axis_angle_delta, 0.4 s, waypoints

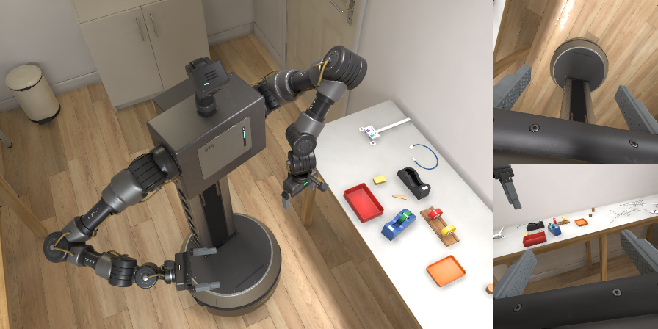R 379 -259 1107, 53 84 -7, 85 -52 10, 110. L 369 117 1121, 0 0 -100, 0 -100 0, 110. Base. Camera 927 -487 2415, -49 35 -80, 64 77 -5

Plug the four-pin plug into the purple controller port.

right position: -0.1 0.0 0.1; rotation: -0.75 -0.34 -0.56 0.1
left position: 0.0 0.0 0.0; rotation: -0.72 -0.66 -0.20 0.1
base: 8.2 1.0 14.0
